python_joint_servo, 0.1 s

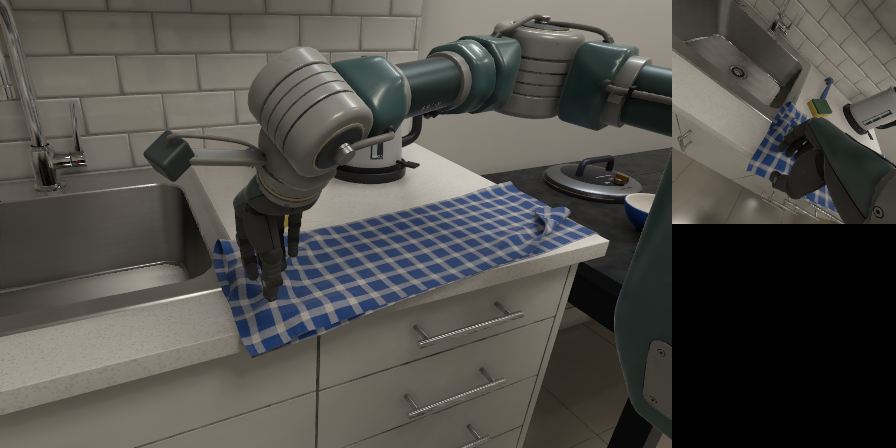R joints 96 -15 -90 95 -117 100 -72, 386 265 75, -4 -1 -100, 100 0 -4, 30, tips 15 24 124, 21 69 125, 4 69 125, -12 70 122, -28 72 109. Torso joints 661. Camera -32 380 354, 81 -39 -44, -41 -91 3
arm.servo_j([1.672, -0.269, -1.572, 1.666, -2.050, 1.750, -1.255])
arm.gripper.move(0.030)
arm.move_thumb(0.015, 0.024, 0.124)
arm.move_index(0.021, 0.069, 0.125)
arm.move_middle(0.004, 0.069, 0.125)
arm.move_ring(-0.012, 0.070, 0.122)
arm.move_little(-0.028, 0.072, 0.109)
torso.move(0.661)

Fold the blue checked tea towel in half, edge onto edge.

arm.servo_j([1.747, -0.240, -1.571, 1.683, -1.978, 1.723, -1.256])
arm.move_index(0.021, 0.070, 0.125)
